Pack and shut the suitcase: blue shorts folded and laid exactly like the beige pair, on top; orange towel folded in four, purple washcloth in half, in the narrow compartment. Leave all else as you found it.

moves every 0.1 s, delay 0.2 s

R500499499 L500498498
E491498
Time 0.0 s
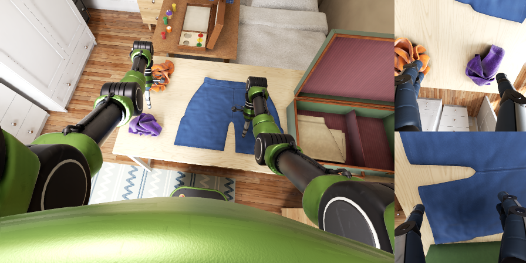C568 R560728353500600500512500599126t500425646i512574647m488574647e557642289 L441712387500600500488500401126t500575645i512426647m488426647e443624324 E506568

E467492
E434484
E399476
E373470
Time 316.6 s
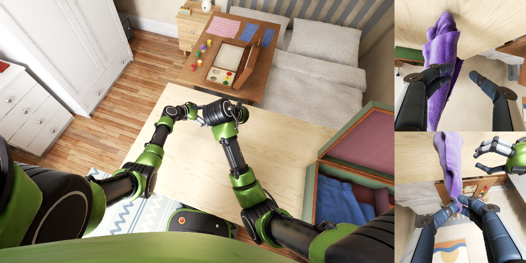C563 R536667362508576565404490524000t500491646i512504647m488505647e546655256 L516712380586551496505500600031t500525645i512476646m488477646e451652286 E508562

hold
hold
hold
hold
hold
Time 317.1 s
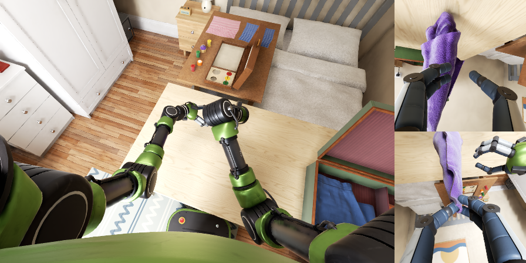C563 R536667362508576565404490524000t500491646i512504647m488505647e546655256 L516712380586551496505500600031t500525645i512476646m488477646e451652286 E508562

hold
hold
hold
hold
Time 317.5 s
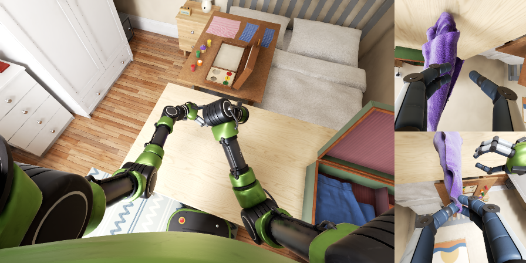C563 R536667362508576565404490524000t500491646i512504647m488505647e546655256 L516712380586551496505500600031t500525645i512476646m488477646e451652286 E508562

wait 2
Li500501500
L503500499t500498500i500502500m500501500
L507500500t500491497i500507498m500506498
L512501501t500497499i500502499m500502499
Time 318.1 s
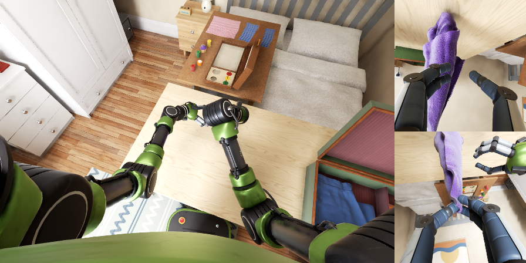C563 R536667362508576565404490524000t500491646i512504647m488505647e546655256 L516712380586551496505500600031t500525645i512476646m488477646e451652286 E508562

L516501502t500491497i500507498m500507498
L519501502t500504502i500498502m500498502
L519501502i500497502
L517501501
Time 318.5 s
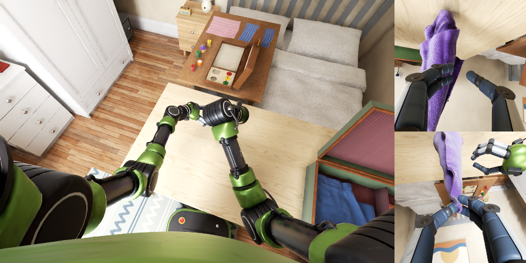C563 R536667362508576565404490524000t500491646i512504647m488505647e546655256 L520712381586551495505500600021t500519644i512481645m488480645e453651287 E508562

L513501501i500498500
hold
hold
hold
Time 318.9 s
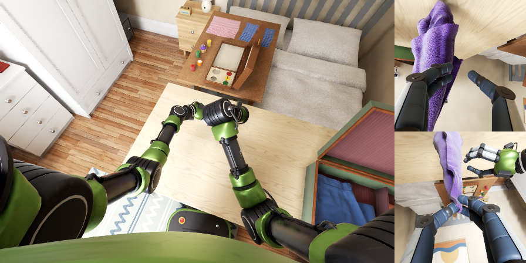C563 R536667362508576565404489524000t500491646i512504647m488505647e546655256 L525713382586551496505500600027t500523646i512478647m488478647e455650290 E508562

L500499499
hold
hold
hold
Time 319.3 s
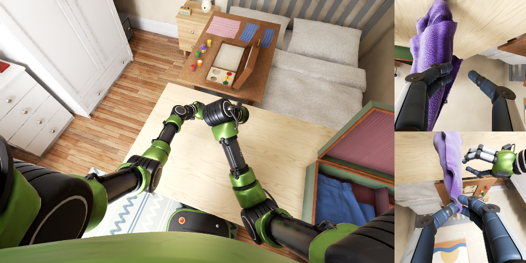C563 R536667362508576565404489524000t500491646i512504647m488505647e546655256 L526713382586551496505500600027t500523646i512478647m488478647e455650290 E508562

hold
hold
hold
hold
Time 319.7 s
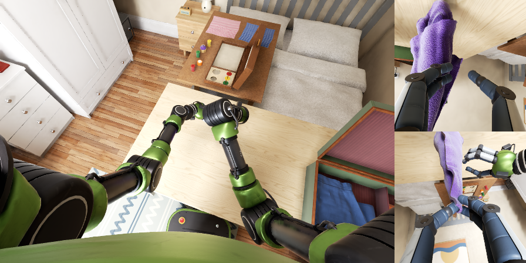C563 R536667362508576565404489524000t500491646i512504647m488505647e546655256 L526713382586551496505500600027t500523646i512478647m488478647e455650290 E508562

R501499499501499500500
R502499499501498500500
R504499498500496500500
R505499498500494500500
R507499498500492500500
R508499498500491500500
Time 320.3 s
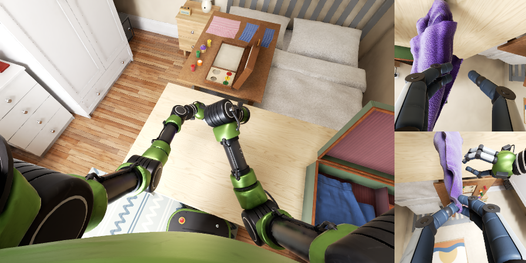C563 R537667362506575565403489521000t500491646i512504647m488505647e546656255 L526713382586551496505500600027t500523646i512478647m488478647e455650290 E508562

R510499498500489500500
R511499499501487500500
R512499500501486500500
R512500500501486500500
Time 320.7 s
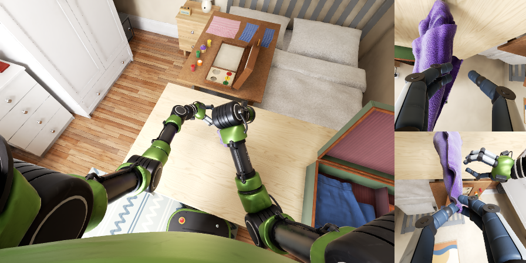C563 R539667361500576565401489512000t500491646i512504647m488505647e548656252 L526713382586551496505500600027t500523646i512478647m488478647e455650290 E508562

R511499500500486500500
R511500500500486500500
R511499501500486500500
R512499502501486500500
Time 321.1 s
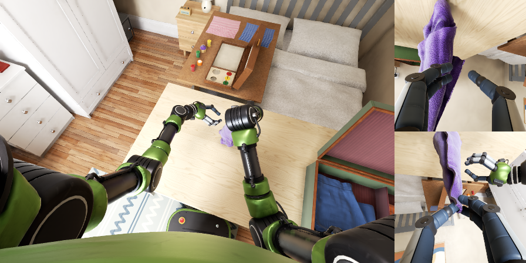C563 R543667362488576564401489494000t500491646i512505647m488505647e551657248 L526713382586551496505500600027t500523646i512478647m488478647e455650290 E508562

R511499502501486500500
R511499502501486500500
R510499503500486500500
R510499503500486500500
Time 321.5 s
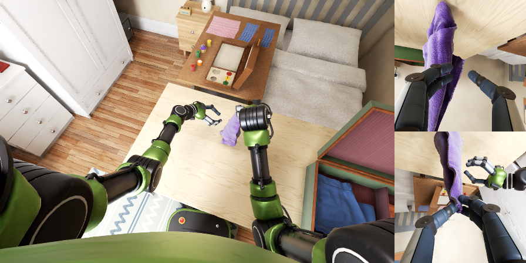C563 R546667363477575562403489477000t500491646i512505647m488505647e553657246 L526713382586551496505500600027t500523646i512478647m488478647e455650290 E508562

R510499504500486500500
R510499504500486500500
R509499504500487500500
R508499504500488500500
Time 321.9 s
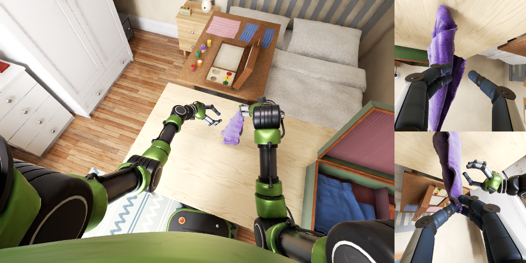C563 R550667364467575557408489461000t500491646i512505647m488505647e553657246 L526713382586551496505500600027t500523646i512478647m488478647e455650290 E508562

R506499503501490500500
R505499503501492500500
R504499502501494500500
R503499501500495500500
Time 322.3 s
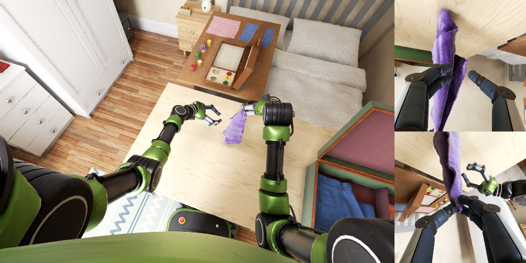C563 R552667366460575552415489449000t500491646i512505647m488505647e554657248 L526713382586551496505500600027t500523646i512478647m488478647e455650290 E508562

hold
hold
hold
hold
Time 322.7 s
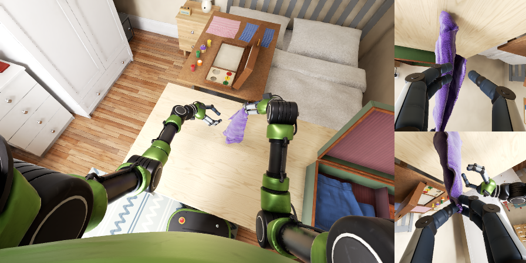C563 R553667366457575550417489445000t500491646i512505648m488505647e555657249 L526713382586551496505500600027t500523646i512478647m488478647e455650290 E508562

hold
hold
R499499499
hold
hold
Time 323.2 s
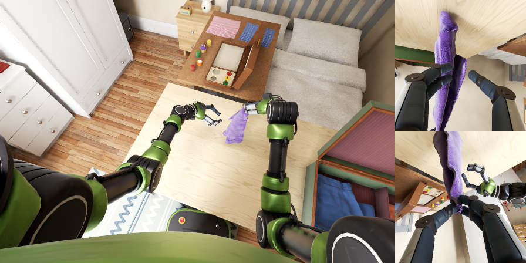C563 R553667366457575550417489445000t500491646i512505648m488505647e555657249 L526713382586551496505500600027t500523646i512478647m488478647e455650290 E508562

hold
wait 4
R498499498 L501499498
R497499496 L503500498
R496498494 L506500497
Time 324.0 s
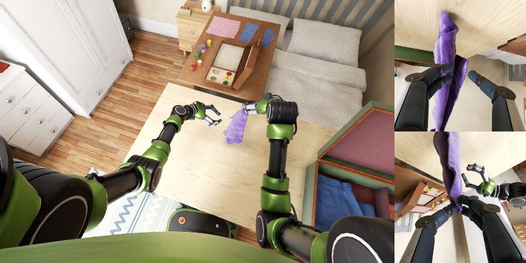C563 R553667366457575550417489445000t500491646i512505648m488505647e555657249 L526713382586551496505500600027t500523646i512478647m488478647e455650290 E508562

R496497493 L508501496
R495497493 L509501496
R495497493 L510501496
R494497493 L510501496
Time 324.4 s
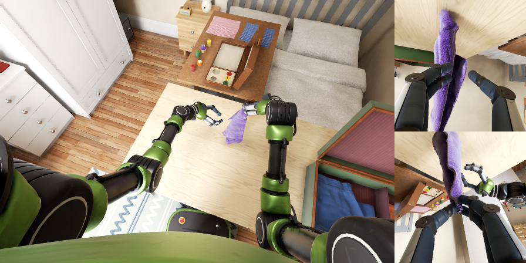C563 R552667365457575550417489445000t500491646i512505648m488505647e555657248 L528713381586551496505500600027t500523646i512478647m488478647e456650290 E508562

R494497493 L510501496
R494497492 L509501496
R494497492 L509500496
R495497493 L508500496
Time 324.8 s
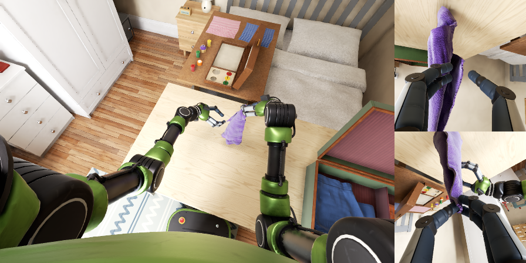C563 R550666363457575550417489445000t500491646i512505648m488505647e554657247 L531714380586551496505500600027t500523646i512478647m488478647e457649290 E508562

R496497495 L506500497
hold
L501499499
hold
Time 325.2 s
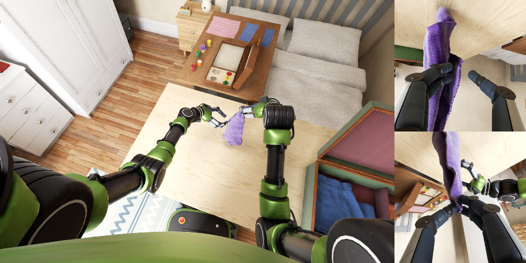C563 R548665361457575550417489445000t500491646i512505648m488505647e554657245 L534715379586551496505500600027t500523646i512478647m488478647e458649290 E508562

hold
hold
R500499498
hold
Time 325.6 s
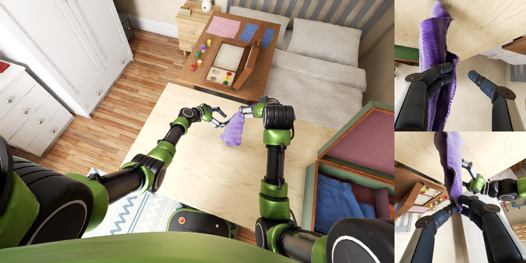C563 R548665361457575550417489445000t500491646i512505648m488505647e554657245 L534715379586551496505500600027t500523646i512478647m488478647e458649290 E508562

hold
hold
hold
hold
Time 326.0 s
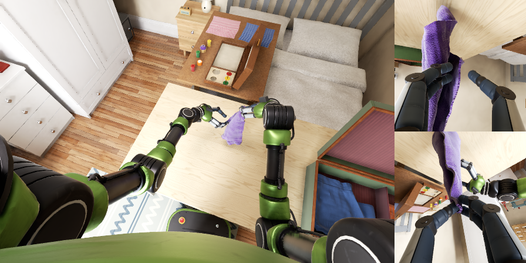C563 R548665361457575550417489445000t500491646i512505648m488505647e554657245 L534715379586551496505500600027t500523646i512478647m488478647e458649290 E508562

hold
hold
hold
hold
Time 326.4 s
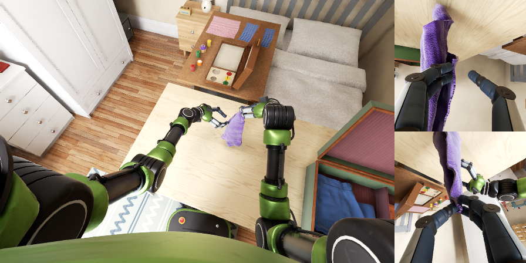C563 R548665361457575550417489445000t500491646i512505648m488505647e554657245 L534715379586551496505500600027t500523646i512478647m488478647e458649290 E508562

hold
hold
hold
hold
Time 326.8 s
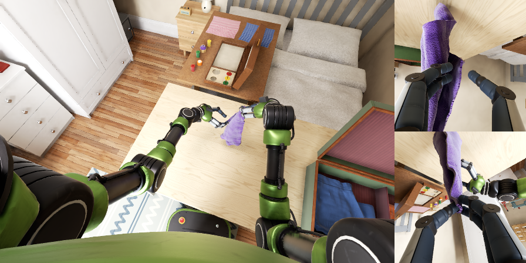C563 R548665361457575550417489445000t500491646i512505648m488505647e554657245 L534715379586551496505500600027t500523646i512478647m488478647e458649290 E508562

hold
hold
hold
hold
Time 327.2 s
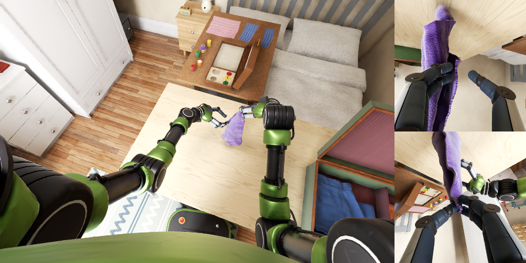C563 R548665361457575550417489445000t500491646i512505648m488505647e554657245 L534715379586551496505500600027t500523646i512478647m488478647e458649290 E508562

hold
hold
hold
hold
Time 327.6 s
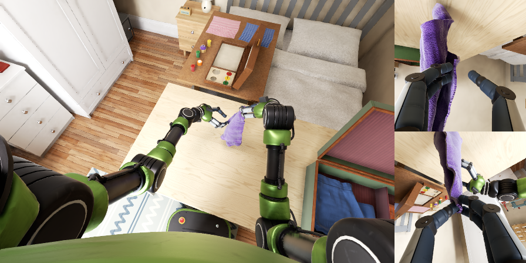C563 R548665361457575550417489445000t500491646i512505648m488505647e554657245 L534715379586551496505500600027t500523646i512478647m488478647e458649290 E508562

hold
hold
hold
hold
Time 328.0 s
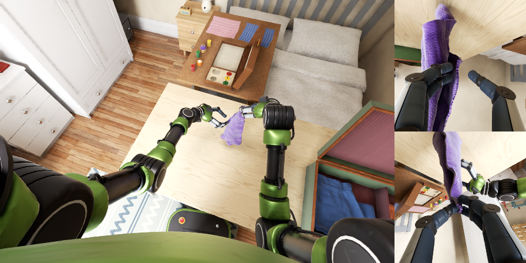C563 R548665361457575550417489445000t500491646i512505648m488505647e554657245 L534715379586551496505500600027t500523646i512478647m488478647e458649290 E508562

hold
hold
hold
hold
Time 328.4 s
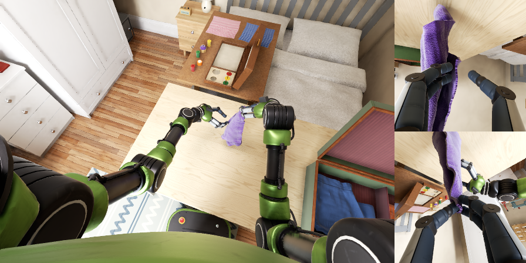C563 R548665361457575550417489445000t500491646i512505648m488505647e554657245 L534715379586551496505500600027t500523646i512478647m488478647e458649290 E508562

hold
hold
hold
hold
hold
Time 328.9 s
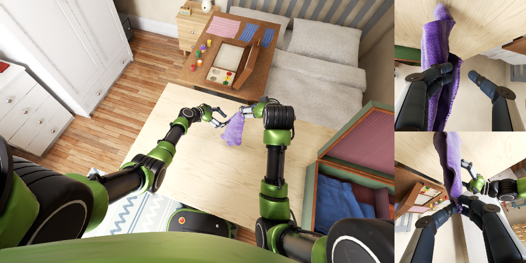C563 R548665361457575550417489445000t500491646i512505648m488505647e554657245 L534715379586551496505500600027t500523646i512478647m488478647e458649290 E508562

hold
hold
hold
hold
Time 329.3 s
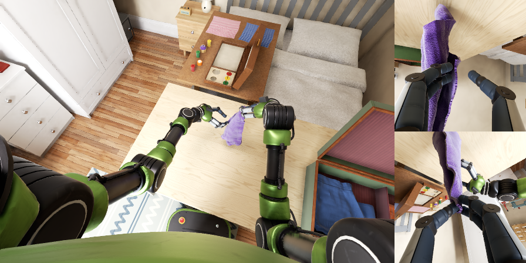C563 R548665361457575550417489445000t500491646i512505648m488505647e554657245 L534715379586551496505500600027t500523646i512478647m488478647e458649290 E508562

hold
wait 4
L502500498
L505502498
L509504497
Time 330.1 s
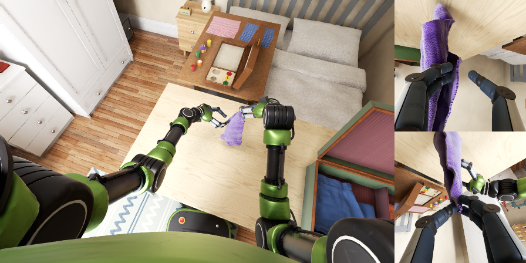C563 R548665361457575550417489445000t500491646i512505648m488505647e554657245 L534715379586551496505500600027t500523646i512478647m488478647e458649290 E508562

L511506497
L513507497
L513507497
L511506497
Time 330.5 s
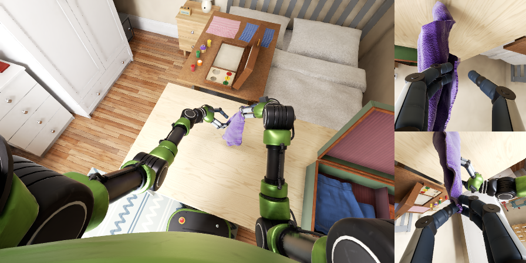C563 R548665361457575550417489445000t500491646i512505648m488505647e554657245 L538716379586551496505500600027t500523646i512478647m488478647e460648292 E508562

L509504498
hold
hold
L500499498
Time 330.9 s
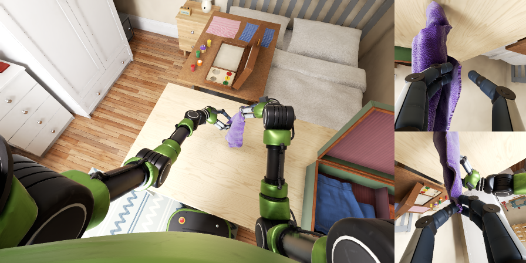C563 R548665361457575550417489445000t500491646i512505648m488505647e554657245 L541719378586551496505500600027t500523646i512478647m488478647e462647294 E508562

hold
hold
hold
hold
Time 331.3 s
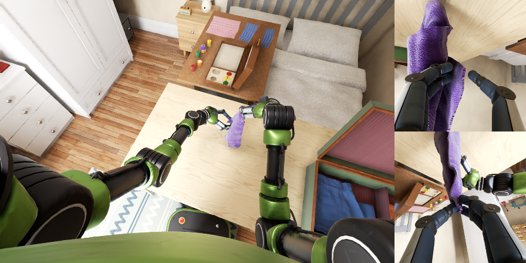C563 R548665361457575550417489445000t500491646i512505648m488505647e554657245 L542719378586551496505500600027t500523646i512478647m488478647e462647294 E508562

hold
hold
Lt500495500i500505500m500506500
hold
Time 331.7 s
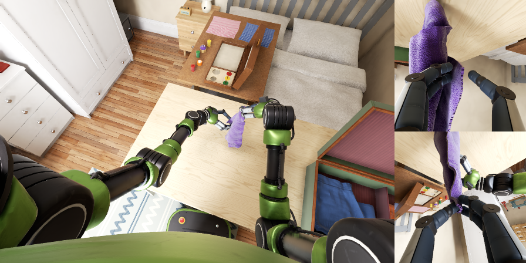C563 R548665361457575550417489445000t500491646i512505648m488505647e554657245 L542719378586551496505500600027t500523646i512478647m488478647e462647294 E508562

Lt500495500i500505500m500506500
Lt500495500i500505500m500506500
Lt500495500i500505500m500506500
Lt500495500i500505500m500506500
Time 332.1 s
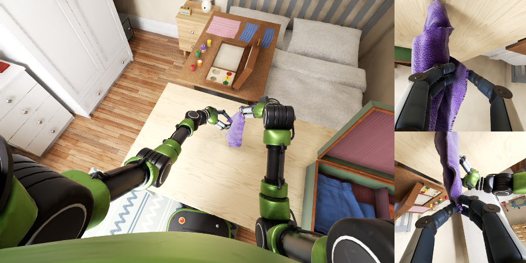C563 R548665361457575550417489445000t500491646i512505648m488505647e554657245 L542719378586551496505500600017t500518646i512483647m488484647e462647294 E508562

Lt500495500i500505500m500506499
Lt500495500i500505500m500506499
Lt500495500i500505500m500506500
Lt500495500i500505500m500505500
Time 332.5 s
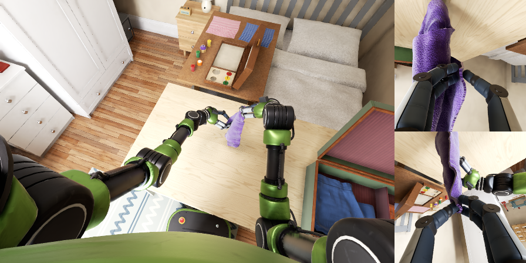C563 R548665361457575550417489445000t500491646i512505648m488505647e554657245 L542719378586551496505500600005t500512646i512489647m488491647e462647294 E508562

Lt500494500i500505500m500505500
Lt500493499i500506500m500506499
Lt500497499i500506500
Lt500495498i500503499m500505498
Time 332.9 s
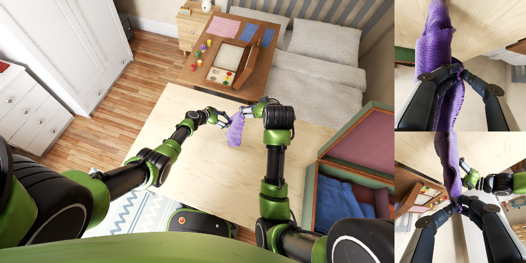C563 R548665361457575550417489445000t500491646i512505648m488505647e554657245 L542719378586551496505500600000t500509647i512493647m488493648e462647294 E508562

Lt500484492i500511494m500513494
Lt500473485i500519489m500521489
Lt500467479i500524486m500526485
Lt500469480
